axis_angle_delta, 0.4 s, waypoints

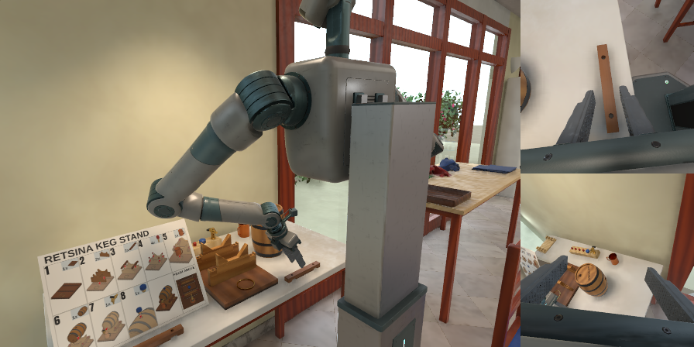R 410 -433 589, 60 54 -59, 36 -84 -40, 128. L 259 -63 66, 0 -52 -85, -100 0 0, 41. Base. Camera -463 671 636, 77 -60 -21, -62 -78 -3

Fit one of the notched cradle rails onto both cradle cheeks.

right position: 0.1 -0.1 0.0
left position: 0.0 -2.8 -4.6; rotation: 0.60 -0.80 0.03 0.3
base: 0.0 0.0 0.0
